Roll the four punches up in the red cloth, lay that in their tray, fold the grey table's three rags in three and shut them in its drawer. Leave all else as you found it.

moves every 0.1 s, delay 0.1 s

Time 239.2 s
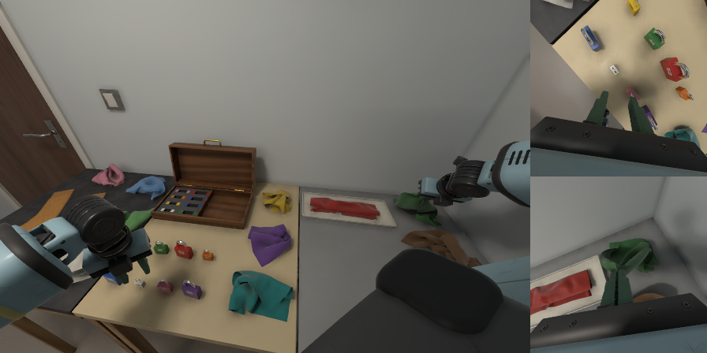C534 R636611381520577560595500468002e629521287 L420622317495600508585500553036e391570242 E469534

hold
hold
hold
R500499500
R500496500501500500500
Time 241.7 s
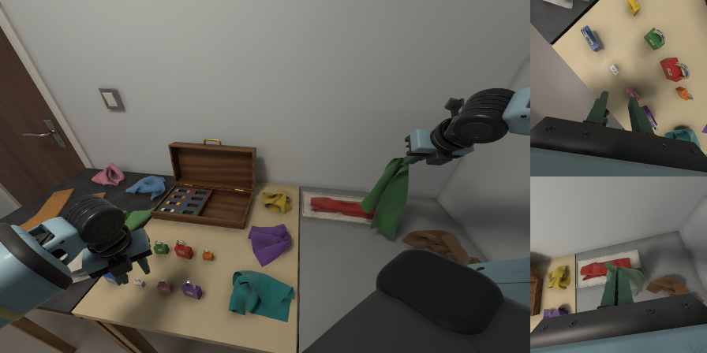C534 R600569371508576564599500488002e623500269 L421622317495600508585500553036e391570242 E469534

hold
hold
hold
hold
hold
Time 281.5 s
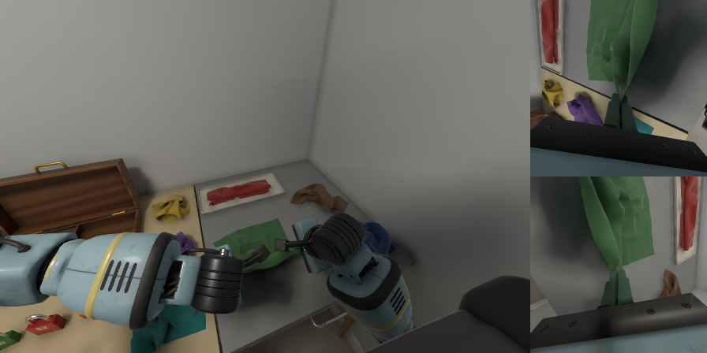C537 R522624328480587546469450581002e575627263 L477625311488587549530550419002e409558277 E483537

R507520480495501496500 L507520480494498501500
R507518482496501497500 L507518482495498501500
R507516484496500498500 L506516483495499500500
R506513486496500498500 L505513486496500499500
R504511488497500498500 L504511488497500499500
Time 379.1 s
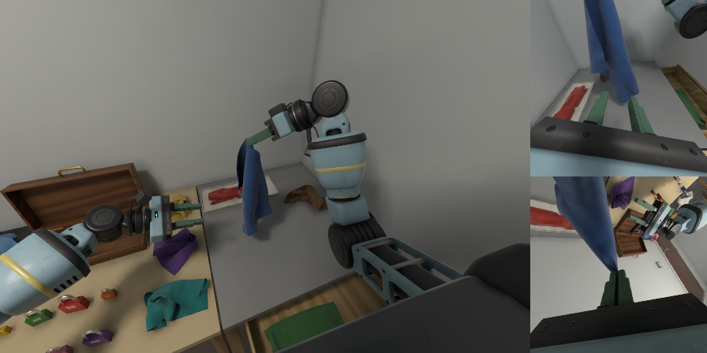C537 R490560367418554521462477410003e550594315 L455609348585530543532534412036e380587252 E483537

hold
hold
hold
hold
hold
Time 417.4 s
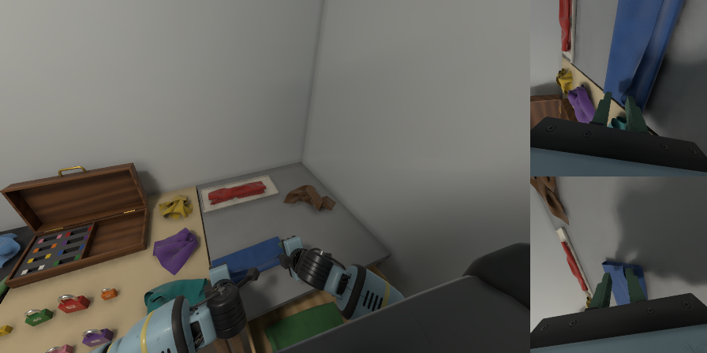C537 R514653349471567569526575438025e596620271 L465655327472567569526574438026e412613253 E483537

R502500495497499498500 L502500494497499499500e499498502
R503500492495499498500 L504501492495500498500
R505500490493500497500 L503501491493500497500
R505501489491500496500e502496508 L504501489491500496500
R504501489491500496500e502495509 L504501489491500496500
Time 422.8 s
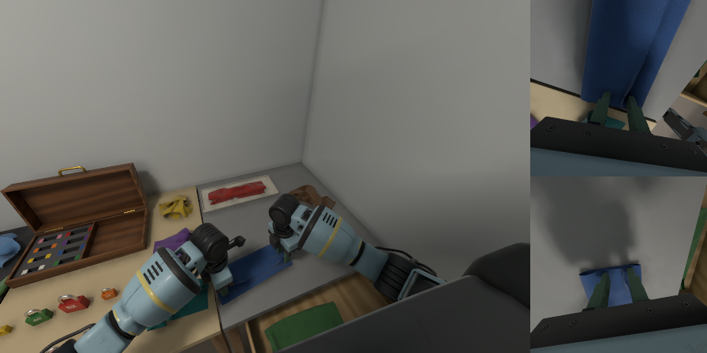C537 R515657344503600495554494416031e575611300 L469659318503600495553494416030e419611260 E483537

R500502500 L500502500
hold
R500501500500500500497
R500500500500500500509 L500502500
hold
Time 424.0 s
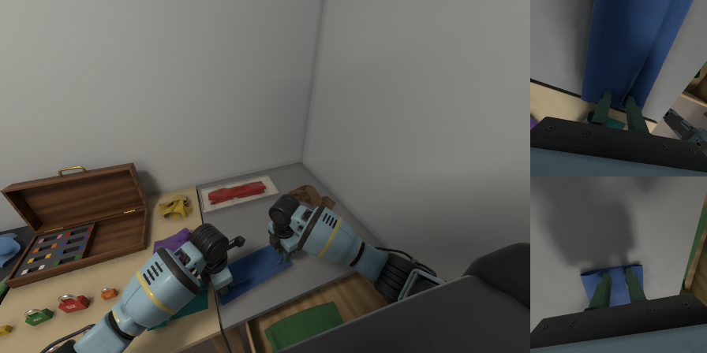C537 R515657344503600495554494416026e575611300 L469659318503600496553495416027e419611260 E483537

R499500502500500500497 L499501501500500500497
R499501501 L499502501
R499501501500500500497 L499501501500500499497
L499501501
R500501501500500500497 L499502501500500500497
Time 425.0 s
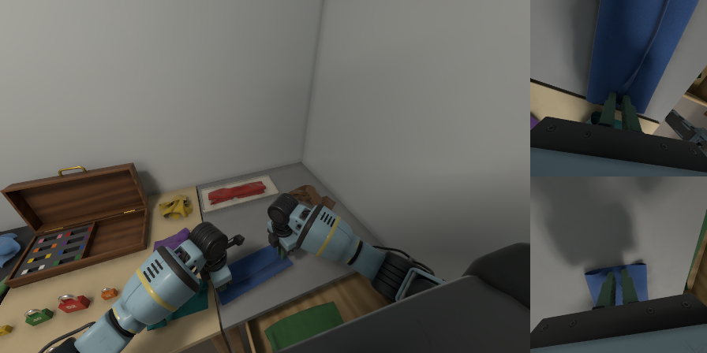C537 R514658345503600496554495416011e574610301 L468659319503600496553495416012e419611260 E483537

R499501501500500500497 L499501501499500500497
R499501502 L499501502
hold
L499502501
hold
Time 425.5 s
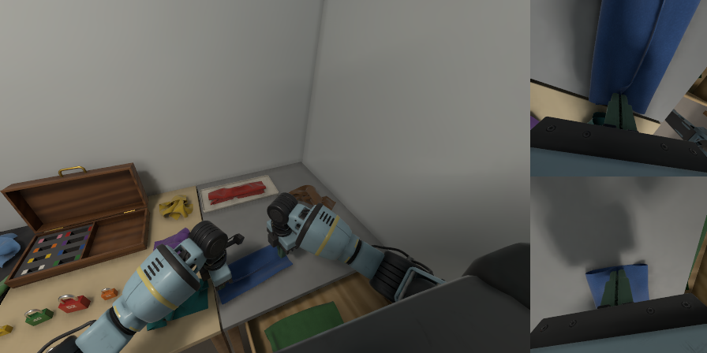C537 R514658346503600496554495416002e573610301 L468659320503600495553494416002e419610261 E483537

L499502500500500500496
hold
hold
R500501500501500501497 L500502500501500501504
R500501500502500502500 L500501500502500501500
R500499500504500503500 L500499500505500503500
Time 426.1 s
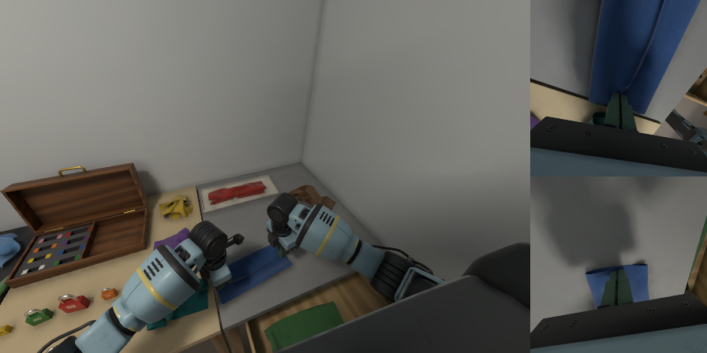C537 R514658346502600496554495416002e573610301 L468659320503600495553495416002e419610261 E483537

R500497500506500504504 L500498500507500504500
R500496500509501505500 L500496499509500506500
R501496499510501506500 L500495499510500506500
R501497499510500507500 L501497498510500506500
R501497499510500507500 L501498498510500506500
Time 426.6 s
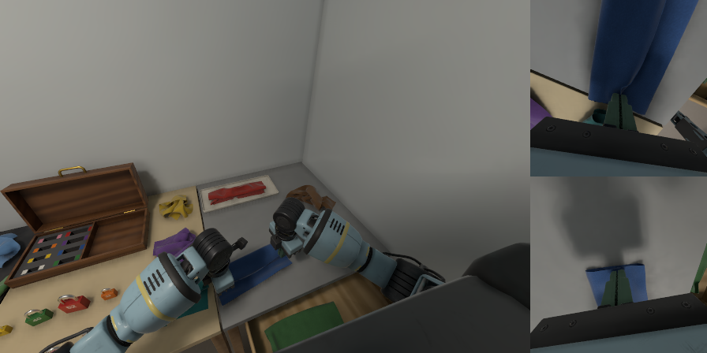C537 R514656345495599509553510416001e580612297 L468657319494599509553511416002e417612259 E483537

R501498498510500506500 L502498498510500507500
R501499498510500506500 L502498498510500507500
R501499499510500507500 L501499498510500506500
R501499498510500507500 L501500497510500506500
R501499498510500506500 L502499497511500507500
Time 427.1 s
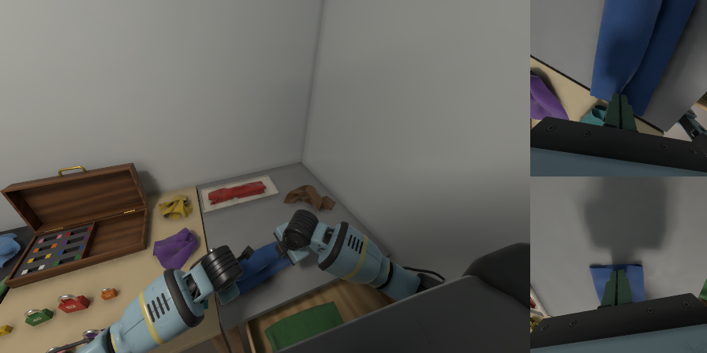C537 R515655345482595527550532420001e589614289 L468656318483595527551532420002e416613256 E483537

R501499498510500506500 L502498497511500507500
R501498498510500507500 L501498498510500506500
R501498497510500507500e517500485 L501499498510500506500
R502499498510500506500 L502499498509500506500
R501499498508500505500 L502498498508500505500
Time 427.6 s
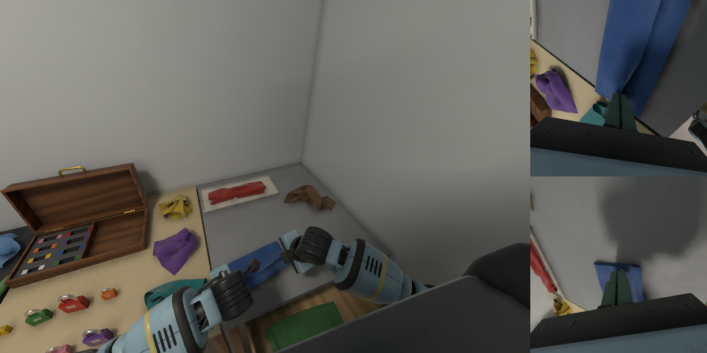C537 R515653344471585544545553428001e597615281 L469655317472585545545553428002e417615254 E483537

R501499499506500504500 L501498498506500504500
hold
R500500500 L500500500501500501500
L500500500
R500500500
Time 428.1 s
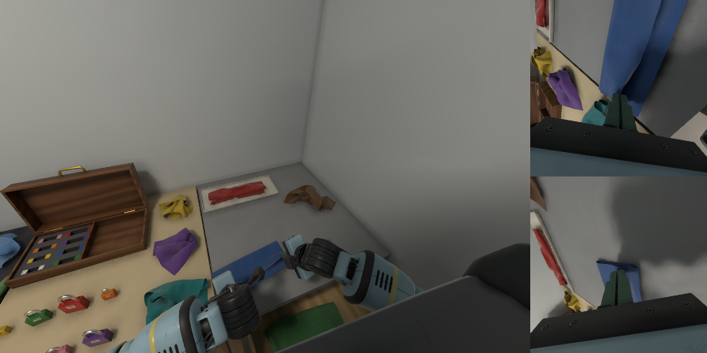C537 R516653343467579551542561433001e601615276 L470654316467579552542562434002e418615254 E483537

hold
hold
hold
hold
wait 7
R500500500501500500490
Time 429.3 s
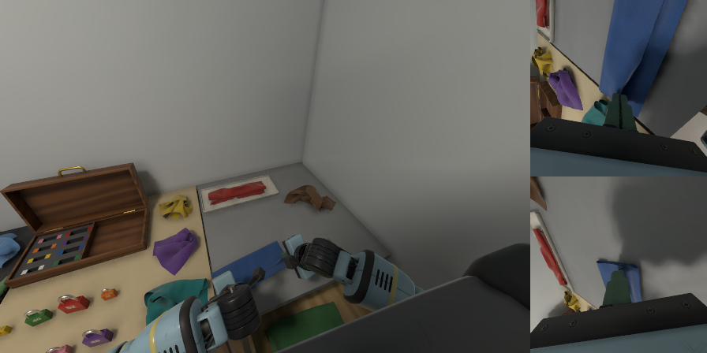C537 R516653343467579551542561433000e601615276 L470655316467578552542562434002e418615254 E483537

hold
hold
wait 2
R500500500
L501500499501500501500
L502500497502500501500
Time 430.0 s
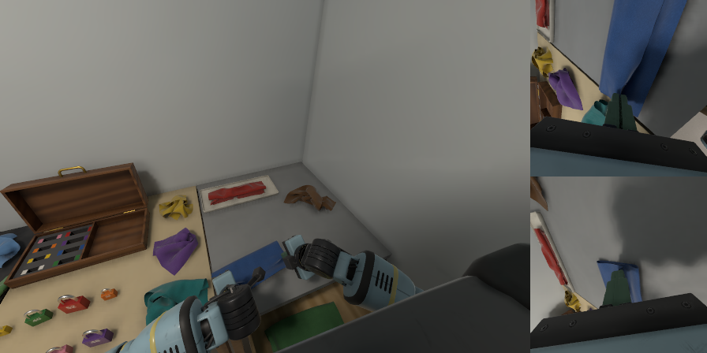C537 R516653343467579552542562434000e601615276 L470655316467578552542562434002e418615254 E483537

L503500495503500501500
L503500495503500502500
L502500496503500502500
L502500497
L501500498501500501500
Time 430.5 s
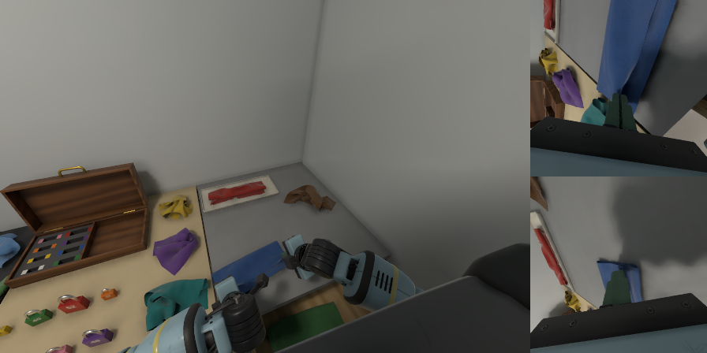C537 R516653343467579552542562434000e601615276 L471654314465575556540566437002e419616253 E483537

hold
hold
hold
L500500500500500500522
hold
hold
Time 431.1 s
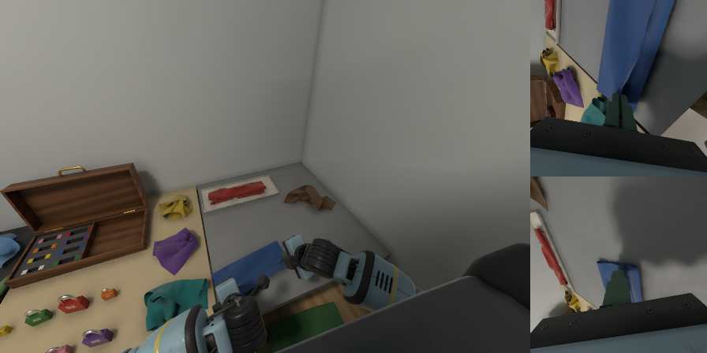C537 R516653343467579552542562434000e601615276 L471654313464574557540567437009e419616253 E483537

hold
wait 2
L501500497501500501500
L503499494502500501500
L506499492
L507499490500500500500
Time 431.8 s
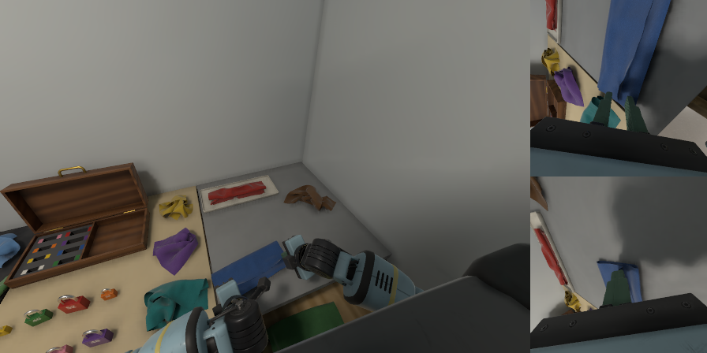C537 R516653343467579552542562434000e601615276 L472654312463573558539568438024e419617252 E483537

L507499489499500499500
L507499489498500499500
L506499491
L504500495
L501500498
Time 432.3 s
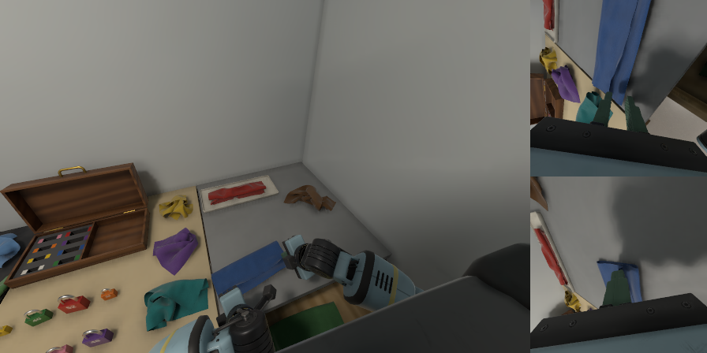C537 R516653343467579552542562434000e601615276 L475654307464574557540567437024e421618251 E483537

L500500499
hold
hold
hold
Re497504495
Re490512486
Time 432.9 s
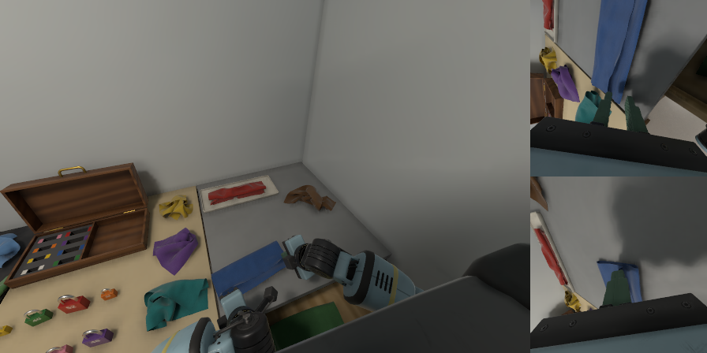C537 R516653343467579552542562434000e601615276 L476654306464574557540567437024e422619250 E483537

R499500500e484518479
Re480519476
Re479517476
Re477516476
R500501500500500500500e475516476 L500501500
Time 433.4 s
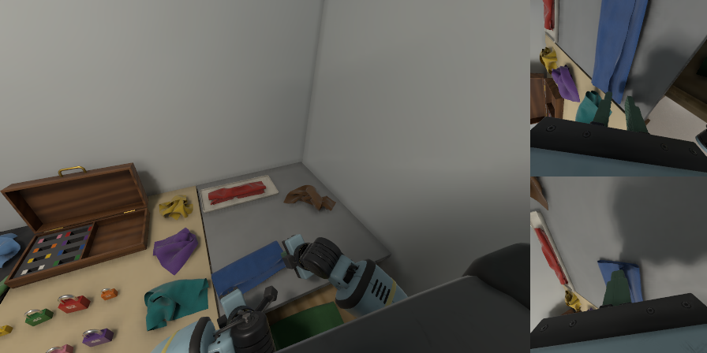C537 R516653343467579552542562434000e593624266 L476654307464574557539567437024e422619251 E483537

Re480511482
hold
R500499500
hold
hold
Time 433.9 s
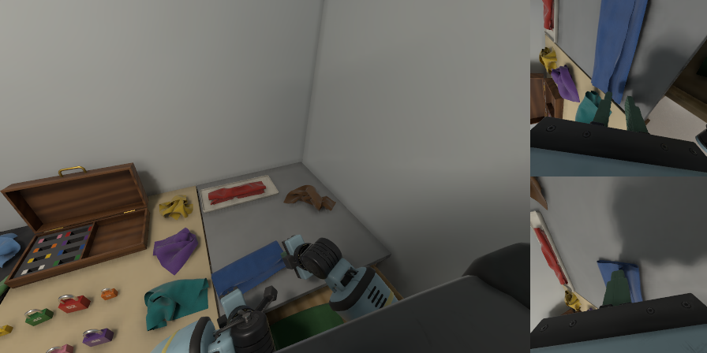C537 R516653343467579552542562433000e585628259 L476654307464574557540567437024e422619251 E483537

R500499500500500500536 L500500500500500500512
R500499501500499499500 L500499500500499499500
R500498501500497497500 L499498501499497497500
R499497501499494494500 L499496501498494493500
R499495501498490492500 L498494502498491490500
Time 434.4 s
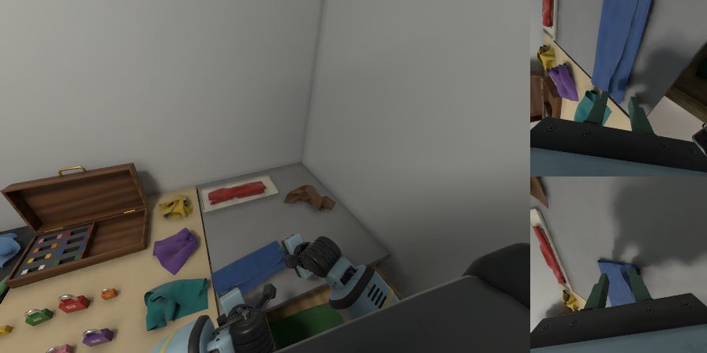C537 R516653343468580551546560435036e585628261 L475653307465576555544565438036e422619250 E483537

R499494502498488490500 L497492502498488489500
R500494503498487489500 L497491502497487488500
R499494502498486489500 L498492503497487487500
R500495502498485490500 L498494503498486488500
R499497502498484491500 L497496504498485489500
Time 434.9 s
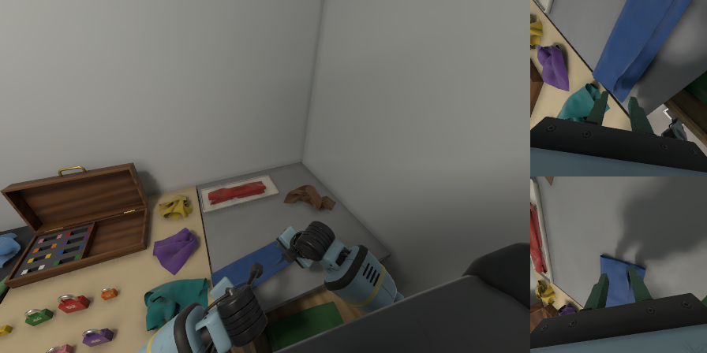C537 R515649344473587541570547447036e586624272 L474649308472586543570549448036e423620248 E483537

R499498502498483493500 L497498505498484490500
R499499502499483494500 L497499505498483491500
R499500502499483495500 L497500505498483491500e508502500
R499500502498483495500 L497501505499484491500
R499500502498483494500 L496501506499484492500
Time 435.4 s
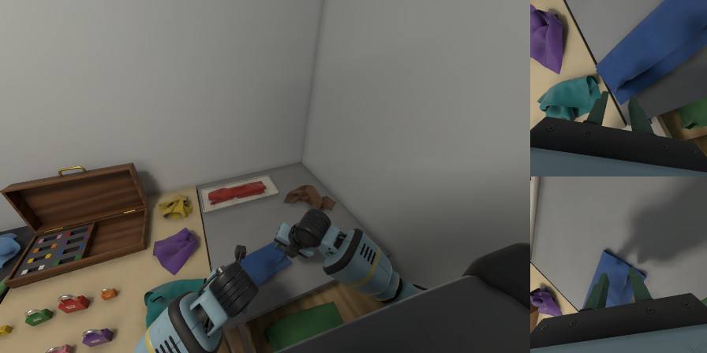C537 R515649345473591530589536471036e588619282 L472649310476592532590533471036e427622247 E483537

R499499502498483494500 L496500506498484492500
R500499502498483495500 L497500506498483491500
R499500502498483495500 L498501505499483491500
R499500502499482494500 L498501505499483491500
R499500501499482494500 L497500506498484491500
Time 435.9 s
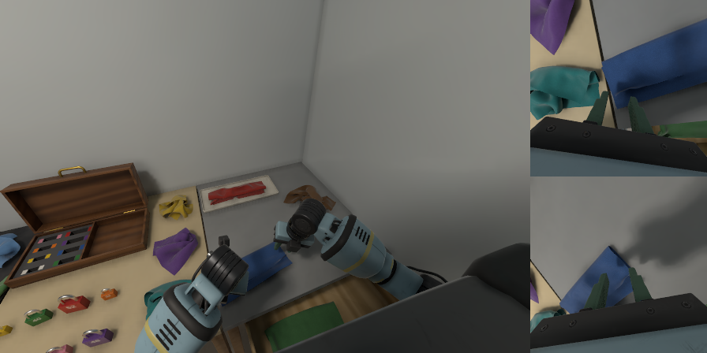C537 R514649346475595519597525500036e587615289 L471649313483596523599517500036e432623245 E483537

R500499502498483495500 L497500506498484491500
R500499502498483495500 L497500506498483492500
R500499502498482494500 L497500506498483492500
R500500502499483494500 L498500506499484491500
R500500502499483495500 L498500506499484491500
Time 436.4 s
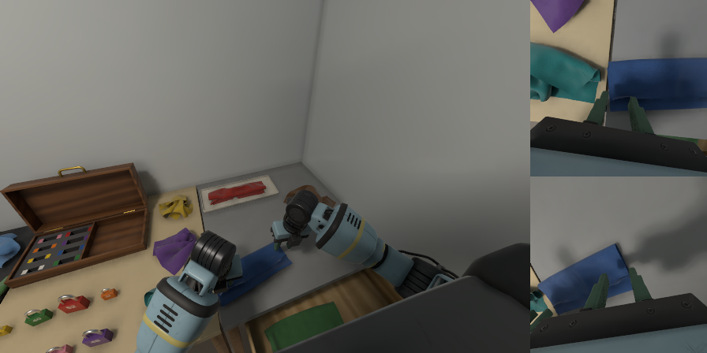C537 R514648347482598509594515532036e585610297 L469649316493599515595502530036e438624245 E483537

R500500502498484495500 L498500506499485492500
R500499502498486495500 L498500506499486493500
R500499502499490497500 L499500504499490495500
R500500500500495499500 L499500502499495497500
R500500500500498499500
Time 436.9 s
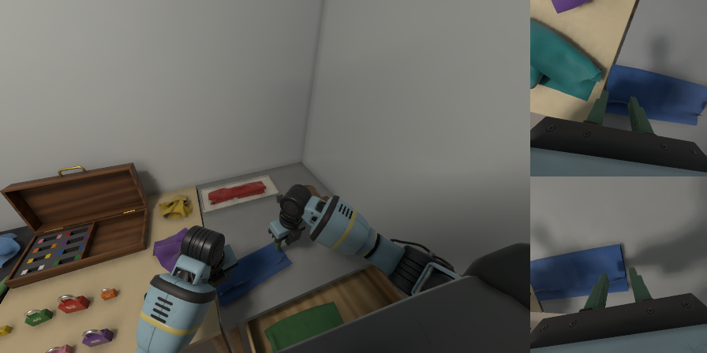C537 R514648348488599503584509553036e583606302 L469649319503599512585491552036e443624245 E483537

hold
hold
hold
R499502499500500500494 L500501500500500501494
R498504498500500499500 L501503500499499501500
R497506496500501497494 L501506501497499502494
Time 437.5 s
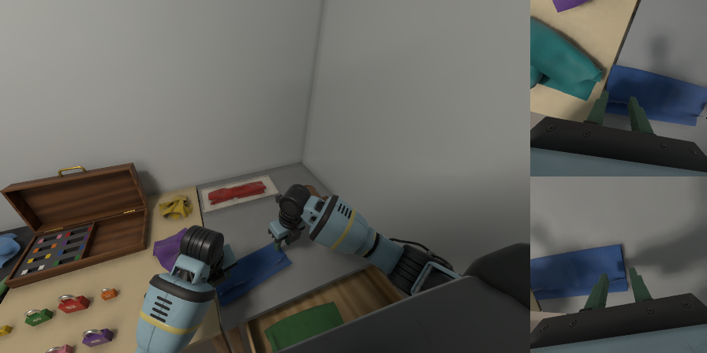C537 R514648348488599503584508554035e582606302 L468650319503599512585491552030e443624245 E483537

R496508495500501495494 L502508501496500502500
R496509495500500495500 L502509502496500502496
R495510495500500496496 L502510501496500502500
R497510496500501496500 L501510501497500502500
R498509497 L501509500498500502500
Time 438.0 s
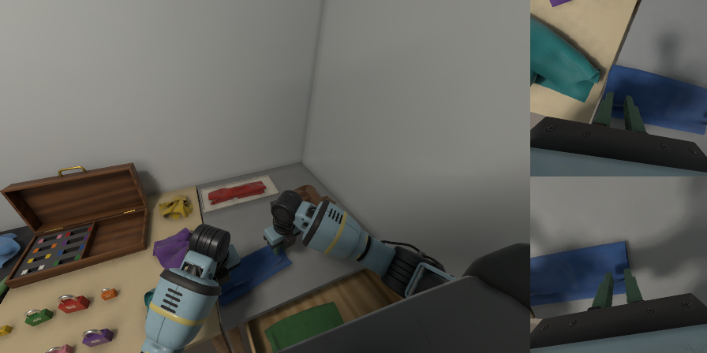C537 R512653346495600503584502553020e578608302 L469654320499600505585498553020e444623248 E483537

R499508498500500499500 L501508500
R501507498 L501507499
R502505497 L502505496
R503502495 L503502494
R504500494 L504501494
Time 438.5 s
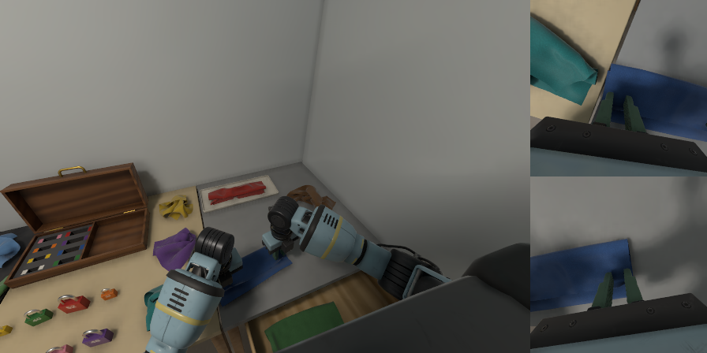C537 R512657344498600503585500553020e577609301 L470658319497600503585500553020e445623247 E483537

R504500494 L504500494
R504500494 L504500494e496502498
R504500494 L504500494e493501499
R503500495 L503500495e493500500
R502500497 Le495500501
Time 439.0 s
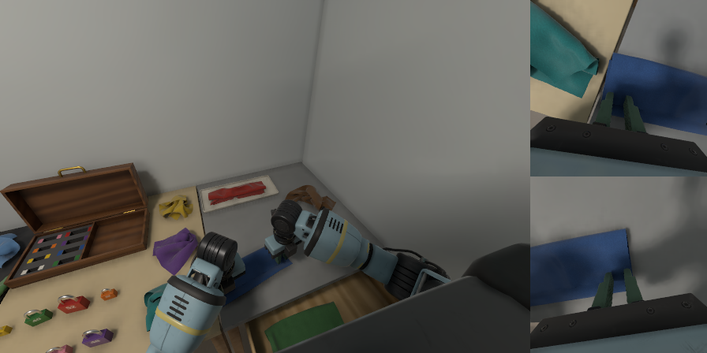C537 R514657341498600503585500553020e580610299 L472658315497600503585500553020e444624245 E483537

L501501499
hold
hold
hold
hold
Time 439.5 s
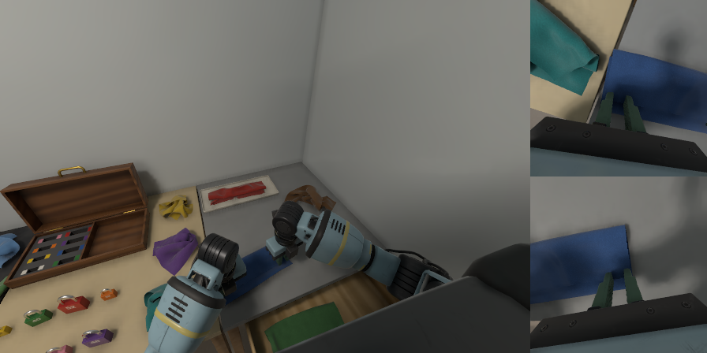C537 R514657340498600503585500553020e581610299 L473658315498600503585500553020e443624245 E483537

hold
R500501500 L500501500
R500502500 L500502500
R500502500 L500503500
R499502500 L499503500
R499502500 L499502500
R500502500 L500502500
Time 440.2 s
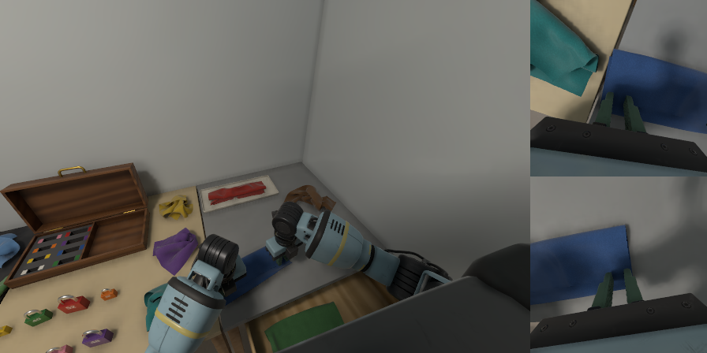C537 R514658340498600503585500553020e581610299 L473659315498600503585500553020e443624245 E483537

L500503500
R502502501 L501503501
R503502502 L503502502
R504502503 L504502503
R505502503 L504502503
R505502503 L504501503
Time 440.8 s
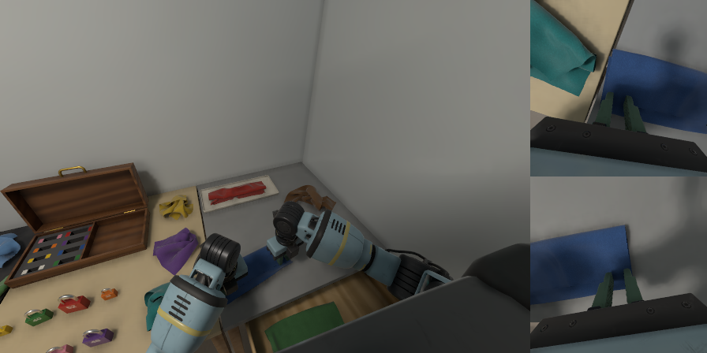C537 R515658341498600503585500553020e582610299 L474659316497600503585501553020e444624246 E483537

R505501503 L505501503
R505501503 L505501503
R505502503 L505502503
R504502503 L504502502
R505502502 L504501502
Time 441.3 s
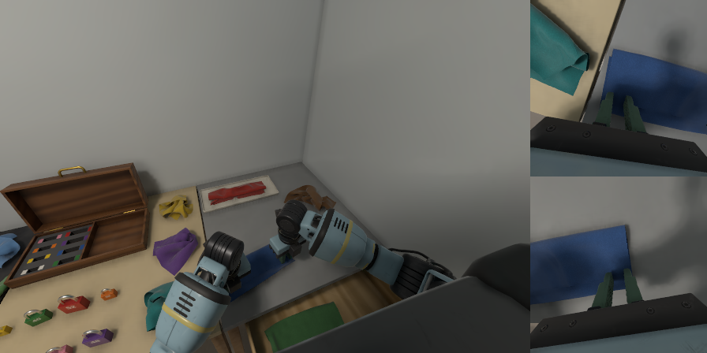C537 R517658342498600503585500553020e583609299 L476659317497600503585501553020e445623247 E483537

R505502502 L505501503
R505502502 L505502503
hold
R502502501
hold
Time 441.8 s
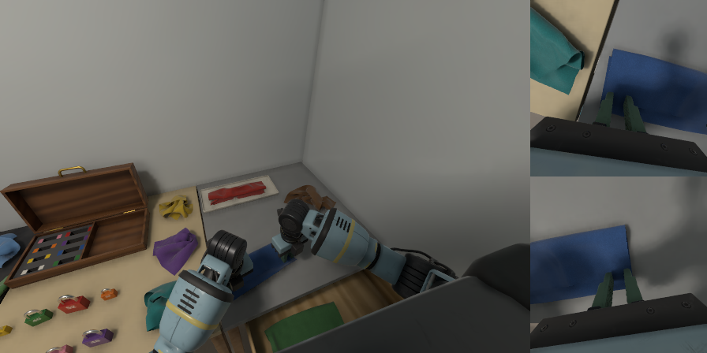C537 R519658343498600503585500553020e584609299 L477659318497600503585501553020e446622248 E483537

hold
R501501501 L501500500
R501499501 L501499500500500499500
R501495501 L500496501
R501492502 L499492501500500499500
R500491505500500502500 L497491502501500498500
R498493508500499503500 L495493504502500498500
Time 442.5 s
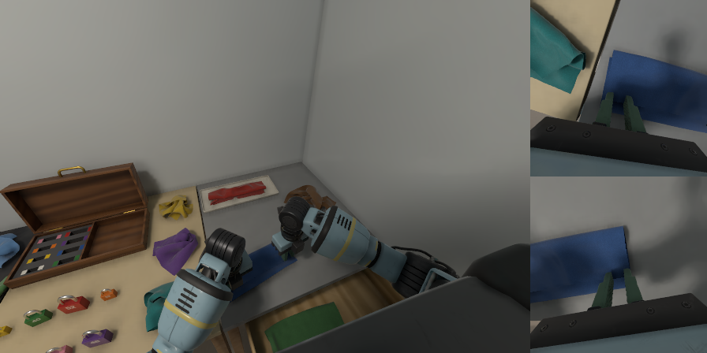C537 R519655343498600503585500553020e584608299 L477657318499600503585499553020e446622248 E483537

R498495511500499504500 L492495505504500498500
R498496512500500504500 L491495506504500498500
R499497512500500504500 L491497505504500498500
R498497510500500504500 L493497505504500498500
R499498507500500503500 L496499503
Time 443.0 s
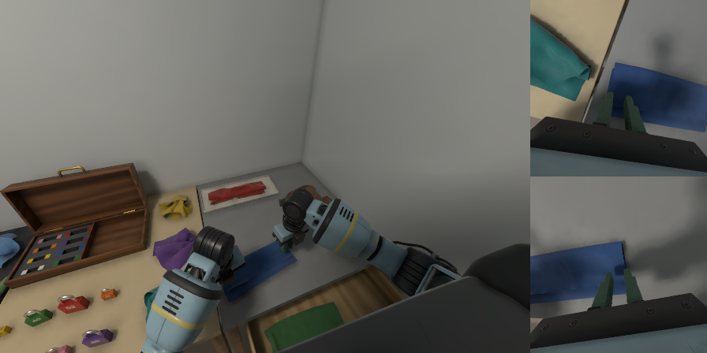C537 R518653349490599503584507554020e584607301 L473654321502599510584492553020e443623247 E483537

R499499504 L497499502
hold
hold
hold
R500500500500500500516 L500500500500500500516
hold
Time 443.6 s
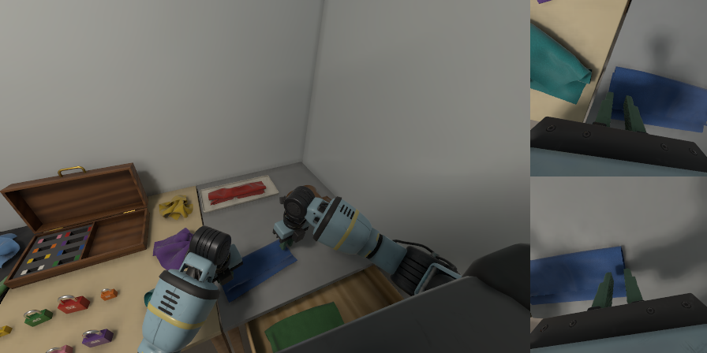C537 R518652351488599503584508554020e584606301 L472654321503599511584491553020e442623247 E483537

hold
hold
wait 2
R500502500 L500501500
R500503499 L500503499
R500505498 L500505498501500500500
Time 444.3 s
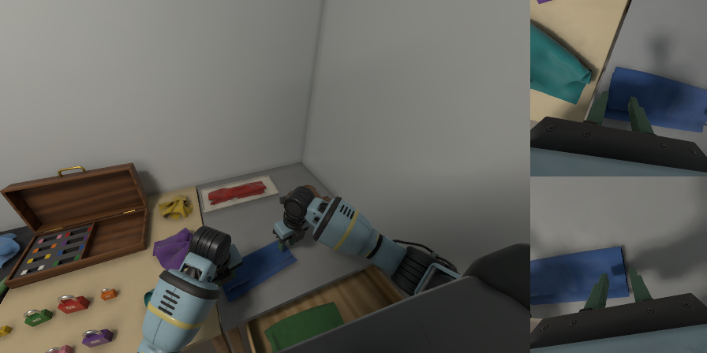C537 R518652351488599503584508554036e584606301 L472654322503599512584491553036e442623247 E483537

R500507498 L499507498
R500509498 L499508498
R500509499 L500509499500501500500
R500507499 L500506500
R500504500 L500503500
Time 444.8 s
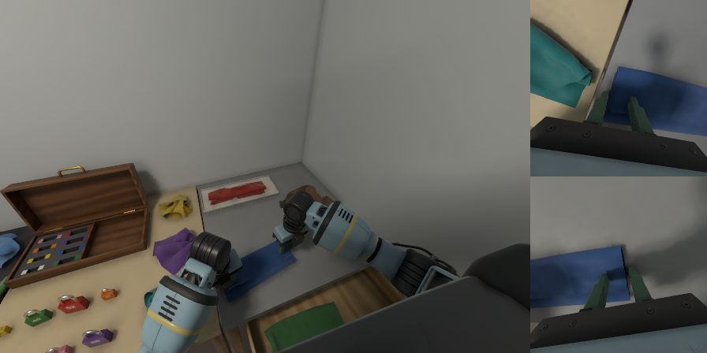C537 R518656350488599503584508554036e584607300 L471658321503599512585491552036e441624245 E483537

hold
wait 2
R500501500 L500501500
R499502500 L500503500
R499503499 L500504500
R500504500 L500504501
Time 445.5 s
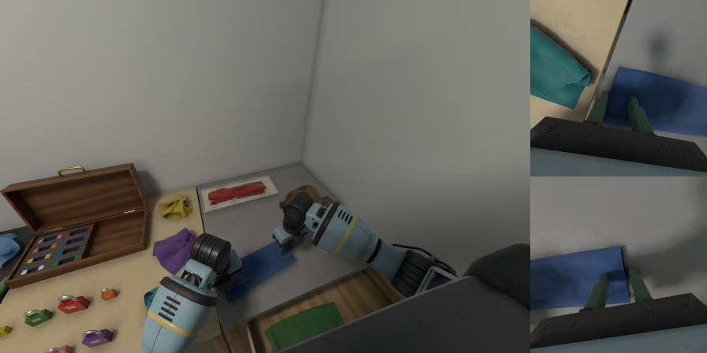C537 R517657350488599503584508554036e583608300 L471658321503599513585491552036e441624245 E483537

R500504500 L501503501
R500504500 L501504501
R500504500499500501500
hold
L500503501
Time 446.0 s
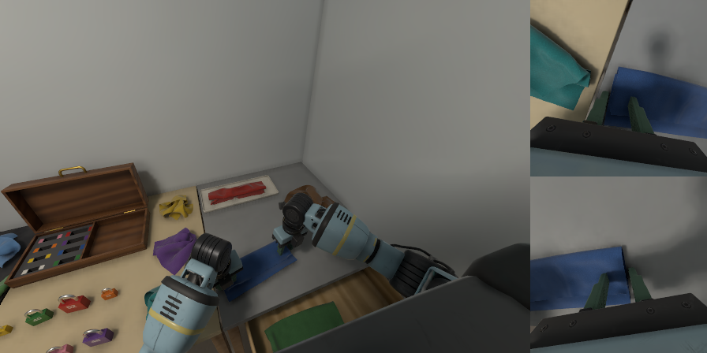C537 R517658351488599503584508554036e583608300 L471659321503599512585491552036e441624246 E483537

hold
hold
R500504500500500500497 L501503501500500500497
R499503500
R498503499 L503502502501500499497
R497502498499500501497
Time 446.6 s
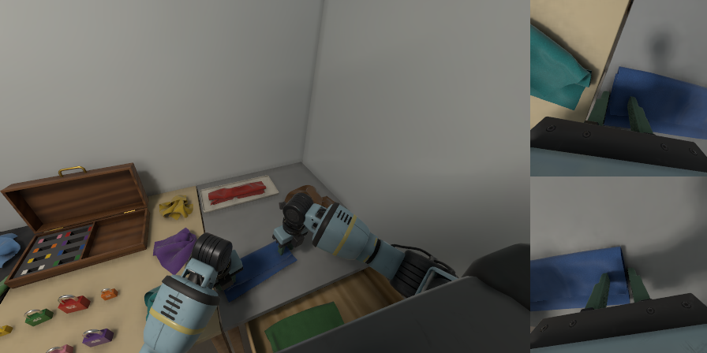C537 R518658351489599503584508554033e583608300 L471659321502599511585492552034e441624246 E483537

L504501502501500499497
R497502498499500501497 L504502502
R497502498 L503502502501500499497
R497502498499500501497 L503502502
R496502498 L502502502500500499497
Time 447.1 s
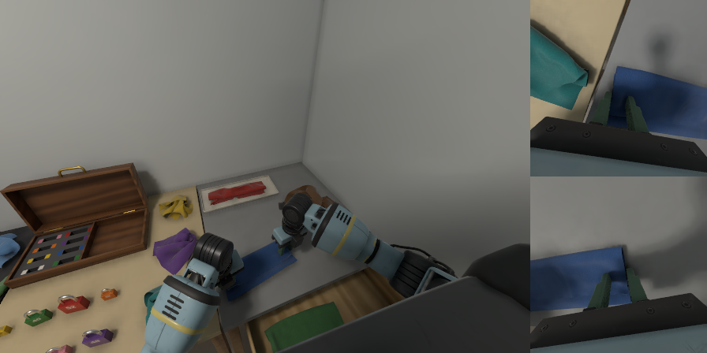C537 R517658350489599503584508553028e583608300 L472659321502599512585492552027e442624246 E483537

R497503498500500501497 L503502502
R497503499 L502502502500500499497
R497503499499499501497 L502502502
R497502498 L501503501501500500497
R497502498500500501497 L501503502
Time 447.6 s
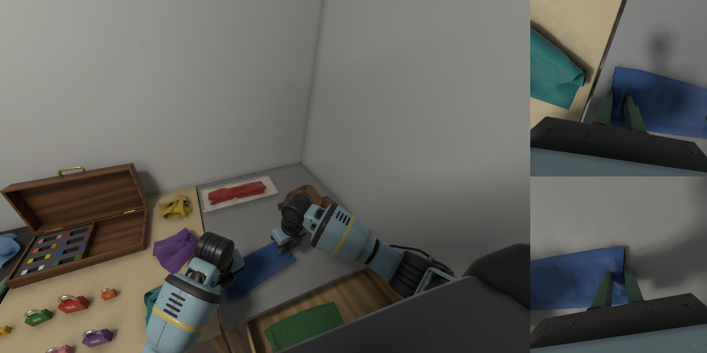C537 R516658350489599503584508554021e582608300 L473659322503599512585491553021e442623246 E483537

R497503499 L501503501500500500497
R498503499500500500497
R497503499 L501503501500500500497
R498502499499500500497 L501503501
R498502499 L501503501500500500497
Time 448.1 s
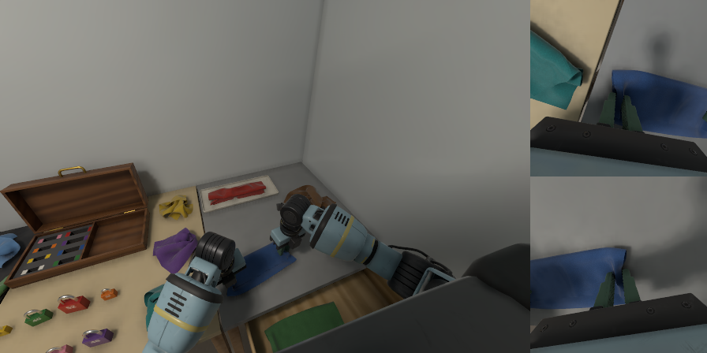C537 R515658349488599503584508554016e582609300 L474659322503599513585491552013e443623246 E483537

R499503499500500501497 L502503501
R499503499 L501503501500500500497
R499503499500500500500 L501503501
hold
hold
